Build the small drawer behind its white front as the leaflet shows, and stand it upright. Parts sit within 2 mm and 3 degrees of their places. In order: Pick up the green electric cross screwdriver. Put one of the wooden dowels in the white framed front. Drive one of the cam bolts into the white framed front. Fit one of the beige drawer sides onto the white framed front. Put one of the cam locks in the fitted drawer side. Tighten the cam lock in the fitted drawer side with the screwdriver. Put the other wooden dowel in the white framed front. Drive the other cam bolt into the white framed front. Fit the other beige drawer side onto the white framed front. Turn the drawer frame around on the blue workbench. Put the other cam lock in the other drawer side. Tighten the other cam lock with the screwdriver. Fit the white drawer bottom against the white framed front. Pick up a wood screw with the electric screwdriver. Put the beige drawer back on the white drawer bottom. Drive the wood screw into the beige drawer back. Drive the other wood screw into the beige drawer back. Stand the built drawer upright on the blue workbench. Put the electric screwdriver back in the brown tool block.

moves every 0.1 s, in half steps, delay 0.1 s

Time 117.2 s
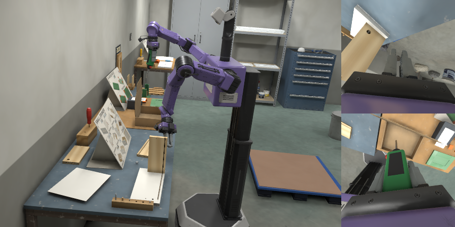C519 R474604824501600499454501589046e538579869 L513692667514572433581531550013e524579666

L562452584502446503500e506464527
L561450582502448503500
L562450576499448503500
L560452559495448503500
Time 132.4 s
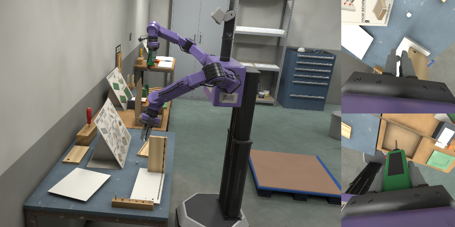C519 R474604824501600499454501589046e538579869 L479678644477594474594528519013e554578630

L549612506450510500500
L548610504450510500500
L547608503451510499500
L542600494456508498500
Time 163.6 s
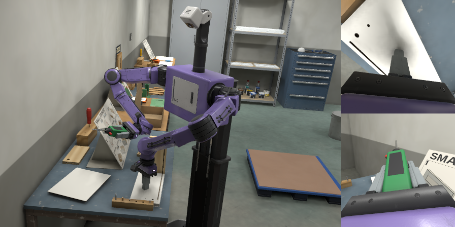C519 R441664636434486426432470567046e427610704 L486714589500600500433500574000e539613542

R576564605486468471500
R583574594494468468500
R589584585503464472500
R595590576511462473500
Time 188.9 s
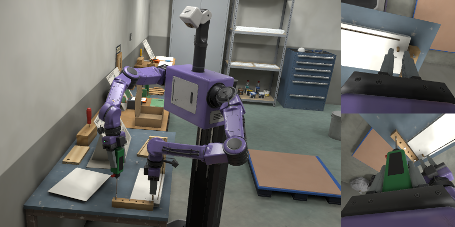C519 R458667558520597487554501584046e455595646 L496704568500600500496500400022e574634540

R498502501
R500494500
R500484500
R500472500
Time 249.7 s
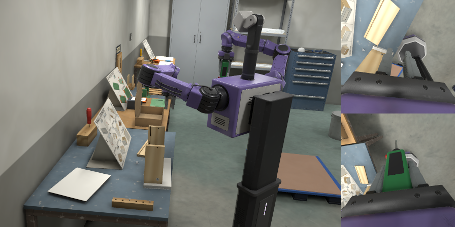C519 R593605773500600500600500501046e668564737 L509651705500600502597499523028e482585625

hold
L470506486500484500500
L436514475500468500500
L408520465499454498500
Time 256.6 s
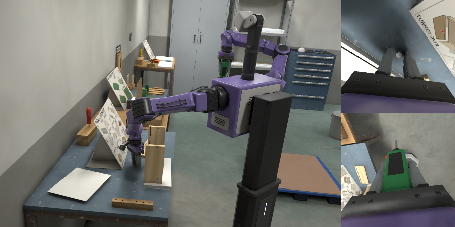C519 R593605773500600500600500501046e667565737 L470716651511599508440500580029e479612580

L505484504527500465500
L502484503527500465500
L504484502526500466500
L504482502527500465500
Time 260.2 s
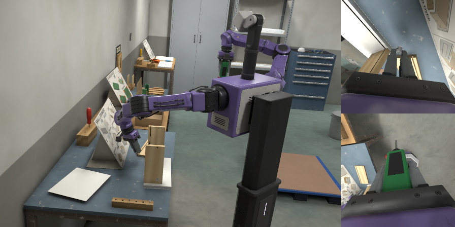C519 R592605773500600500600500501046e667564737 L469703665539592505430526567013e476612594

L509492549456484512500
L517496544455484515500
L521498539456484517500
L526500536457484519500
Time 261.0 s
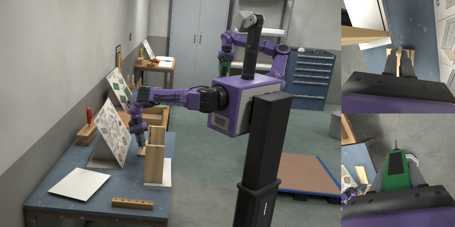C519 R593605773500600500600500501046e667564737 L475702679526590465415538535013e481611628

L544508516460486526500
L546512508461488528500
L550516503462488530500
L553518497463490531500
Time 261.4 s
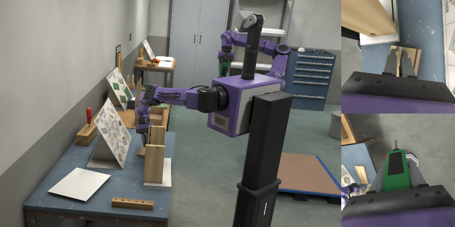C519 R593605773500600500600500501046e667564737 L481703682518583447407532519013e489614642

L556518494463490531500
L557518492464490533500
L558518490464490533500
L558518486466490532500
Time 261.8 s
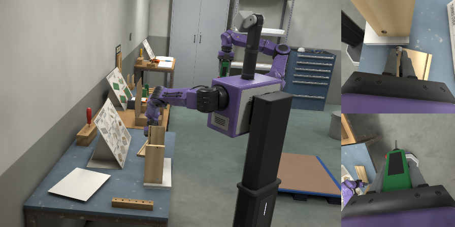C519 R593605773500600500600500501046e667564737 L490706682507572431402518508013e498618652

L555518478467490529500
L540512462475494521500
L522506450
L508502457
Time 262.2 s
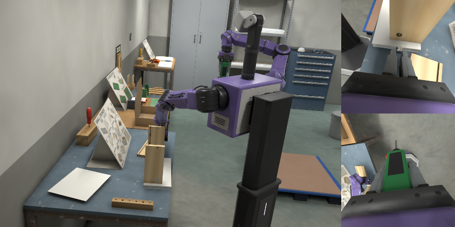C519 R593605773500600500600500501046e667564737 L499709679500559419400502501013e508624658

L501500473
hold
hold
hold
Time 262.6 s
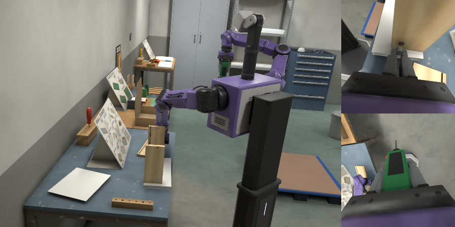C519 R592605773500600500600500501046e667564737 L500710673499557418400500501013e503622656

hold
L495500489501498502500
L491500479501496502500
L491500479
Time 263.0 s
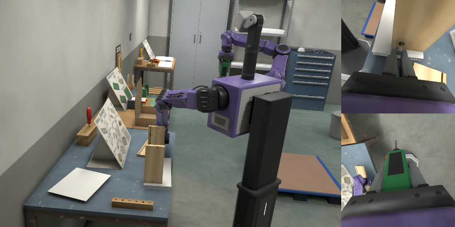C519 R593605773500600500600500501046e667564737 L500710673499557418400500501013e503622655

hold
hold
hold
L499500496
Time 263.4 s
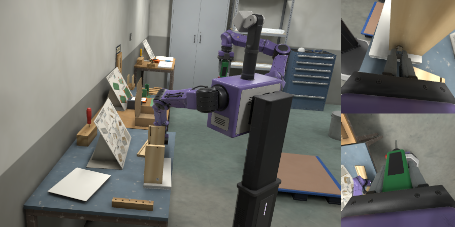C519 R592605773500600500600500501046e667564737 L499710671500558418400500499013e501621654

L500500493
L500500488
L501500490
L502500492
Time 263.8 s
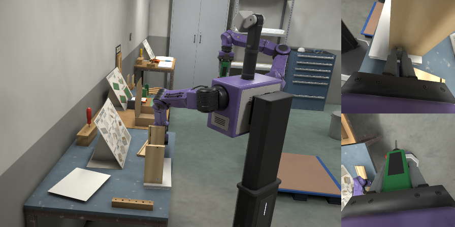C519 R593605773500600500600500501046e667564737 L499710670500558418400500499013e500621653

L501502494
hold
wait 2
L501502494
hold
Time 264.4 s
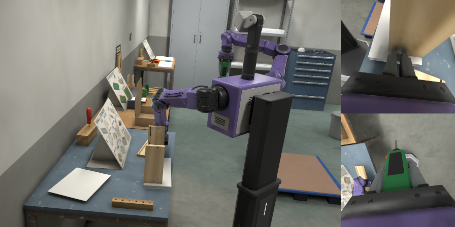C519 R593605773500600500600500501046e667564737 L499710669500558418400499499013e499621653

L501502494500500500511
L501502497
hold
hold
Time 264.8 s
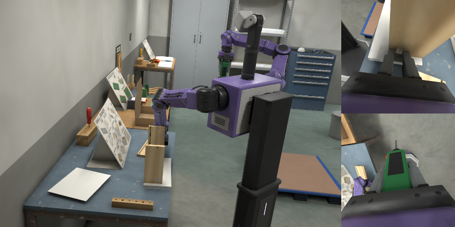C519 R593605773500600500600500501046e668564737 L499710669500558418400500500024e499621652

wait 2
L500500500
L500500507
L501498516
L499498517
L500500512
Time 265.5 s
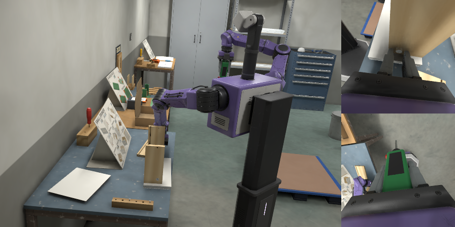C519 R593605773500600500600500501046e667564737 L499710670500557418400499499024e500621653

hold
hold
hold
L500498500500500500477
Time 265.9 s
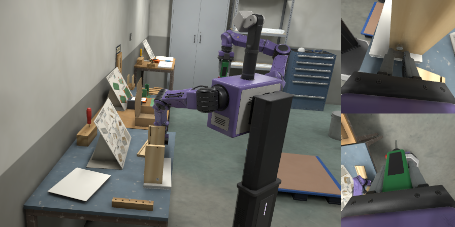C519 R593605773500600500600500501046e667564737 L499710671500557418400500499024e501622654

hold
hold
hold
hold
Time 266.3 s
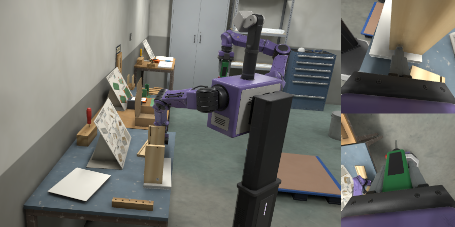C519 R593605773500600500600500501046e667564737 L499710671500557418400500499000e502622654

hold
L499500496
L501500490
L500500486
L501500483
L500500486
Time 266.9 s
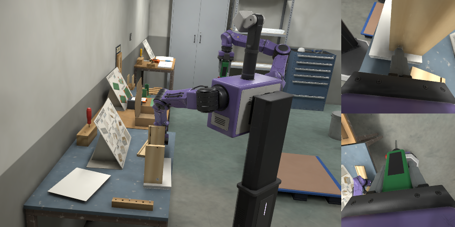C519 R593605773500600500600500501046e667564737 L499710670500557418400500499000e501621653

hold
hold
hold
L500490522
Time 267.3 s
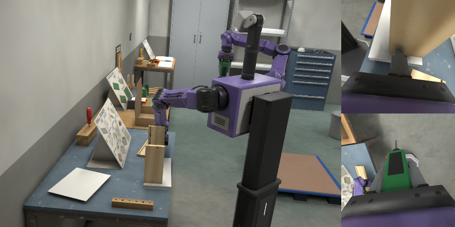C519 R593605773500600500600500501046e668564737 L499710669500557418400500499000e499621652

L501478545502502496500
L509464554510510489500
L519456543516520480500
L528452527520526472500
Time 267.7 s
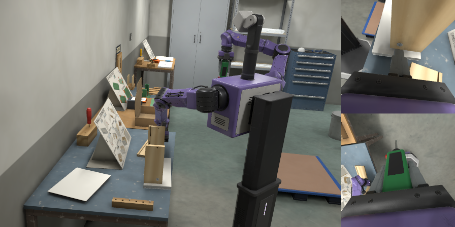C519 R592605773500600500600500501046e667564737 L500706675500559419400503502000e502620655

L530452516522530469500
L529452512524530467500
L531452511525530469500
L531452511524530470500
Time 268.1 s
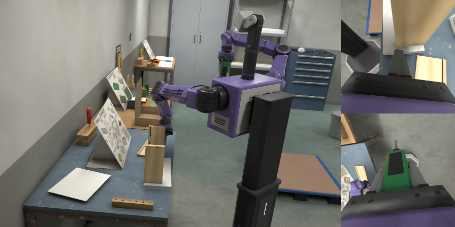C519 R593605773500600500600500501046e667564737 L504699678498569428404518520000e497611652

L532452512522532471500
L531452511522534471500
L531452511523534473500
L531452511523534473500
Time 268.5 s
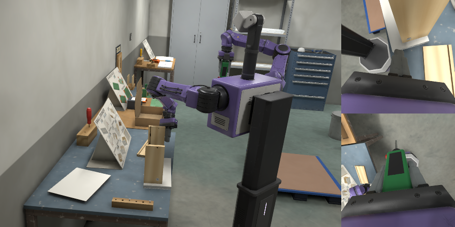C519 R593605773500600500600500501046e667564737 L509691680498578438413529540000e491604647

L529450512522534476500
L530450514523536477500
L531452511522538479500
L532452512523538480500
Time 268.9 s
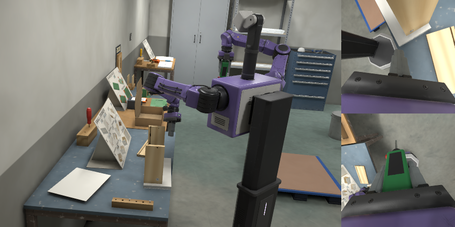C519 R593605773500600500600500501046e667564737 L514683682498586449427533560000e488598642

L531452511523538480500
L532450512523538480500
L529450512522540483500
L531450511522540483500
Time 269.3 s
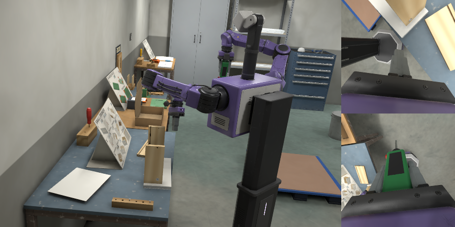C519 R593605773500600500600500501046e667564737 L519675684498592461446531578000e485593637

L530450514522542486500
L532450512523542487500
L532450512524542489500
L531450511522542490500
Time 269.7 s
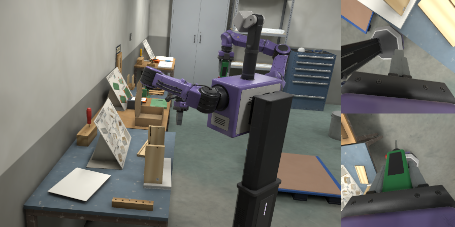C519 R593605773500600500600500501046e667564737 L524667687497597474468524592000e484589633

L531450511523542492500
L530450514522542493500
L530450514523542492500
L530450514523542492500
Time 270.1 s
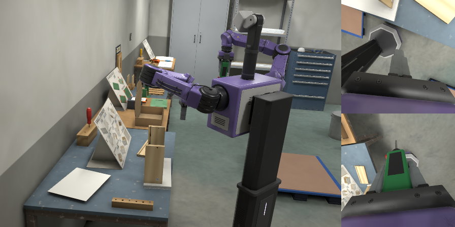C519 R593605773500600500600500501046e667564737 L529659689497599487492512599000e483585629

L529452512522540493500
L523464506517530496500
hold
hold
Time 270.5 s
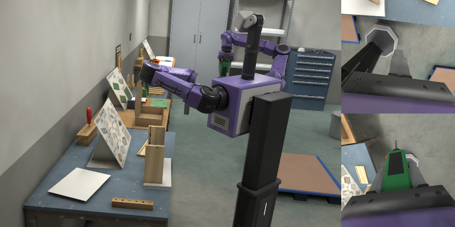C519 R593605773500600500600500501046e667564737 L534652691499600499513501599000e483583626

hold
L500500500
hold
B500500503
B501500511
B503500524
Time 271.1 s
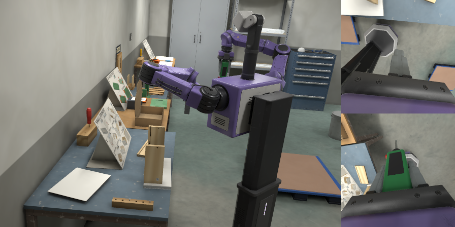C519 R592605773500600500600500501046e667564737 L534651691499600500514500599000e483582626

R496498498 B504500539
L494502499 B505500551
B506500562
R495496496 L497500495 B507500570
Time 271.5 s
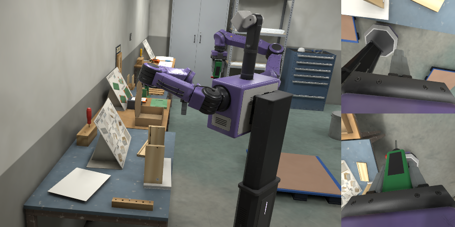C519 R578605772500600500600500510046e656564744 L528651685499600500505500600000e483582615

B507501578
B508501582
B508501584
B508501583
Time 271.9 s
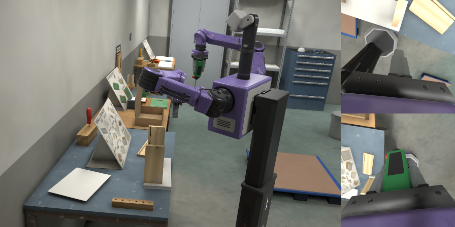C519 R547605765500600500595500530046e629564753 L515652669499600500484500599000e486582592

B508501581
L502500499500498500500 B508501577
B507501570
B506500561
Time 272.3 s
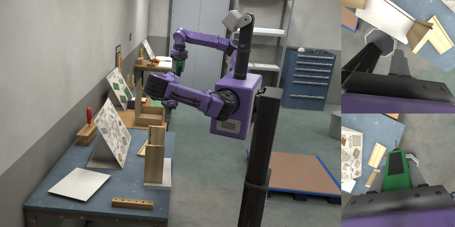C519 R515605750500600500586500551046e598564757 L506652650500600500462500593000e494582568

L502498499500500500500 B505500549
L503498501 B504500537
R504496502 B502500525
hold
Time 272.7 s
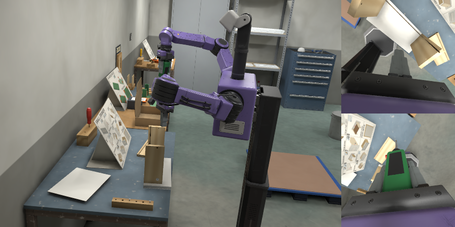C519 R497605737500600500578500563046e578564756 L502652636500600500449500586000e503582554

R505498504 L502500503500502500500
hold
R504498502
hold
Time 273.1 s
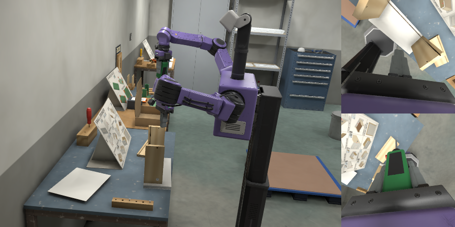C519 R495605735500600500577500564046e575564756 L502652635500600500448500585000e504582552

hold
hold
hold
hold
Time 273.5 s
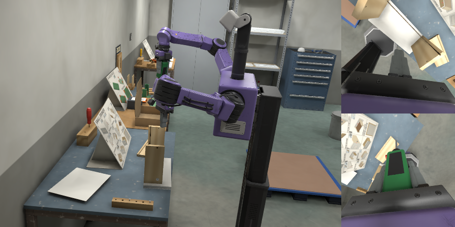C519 R495605736500600500577500564046e576564756 L502652635500600500448500585000e504582552

L495544496500514500500
L490588492500528500500
L485628488500540500500
L485638488501542502500
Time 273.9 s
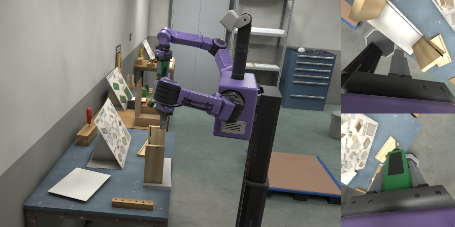C519 R495605736500600500577500564046e576564756 L502657635500600499453501588000e503585553

L485642488501540502500
L489642490501534502500
L493642493503524501500
L495640496503514501500
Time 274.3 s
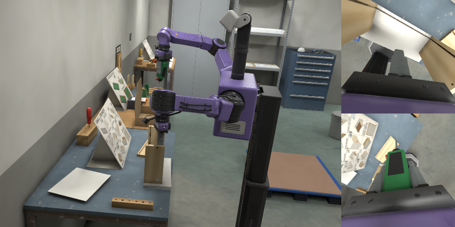C519 R495605736500600500577500564046e576564756 L499680633500600499474501596000e501594555

L499630498
L500612500
L500574500
L500538500
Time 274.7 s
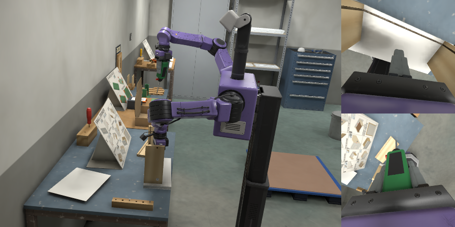C519 R495605736500600500577500564046e576564756 L499701632500600500480500598000e499606559

hold
L502502499500500500500
hold
hold
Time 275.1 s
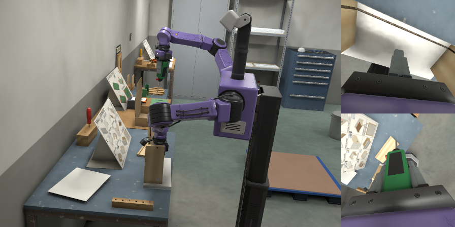C519 R495605736500600500577500564046e576564756 L499706633500600500480500598000e499609560

hold
R501520494492486503500 L499512498
R501542490486472504500 L499524498
R503562486478460507500 L499536498498500501500
R501566487477458508500 L498538501
